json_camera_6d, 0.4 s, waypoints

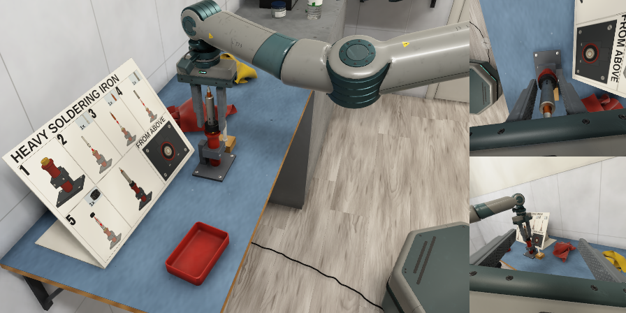R 327 -445 1130, -94 30 -19, -29 -34 89, 128. L -58 -84 1013, 4 77 64, -96 -15 24, 45. Camera 721, -4 -77 -64
{"right": {"position": [0.327, -0.445, 1.130], "rotation": [-0.201, -0.890, -0.408, -0.292, -0.344, 0.893], "gripper": 0.128}, "left": {"position": [-0.058, -0.084, 1.013], "rotation": [-0.286, 0.619, -0.732, -0.957, -0.155, 0.244], "gripper": 0.045}}

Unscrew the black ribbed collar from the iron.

{"right": {"position": [0.327, -0.445, 1.130], "rotation": [-0.200, -0.890, -0.409, -0.292, -0.344, 0.892], "gripper": 0.128}, "left": {"position": [-0.057, -0.084, 1.014], "rotation": [-0.969, 0.186, -0.161, -0.242, -0.610, 0.755], "gripper": 0.045}}
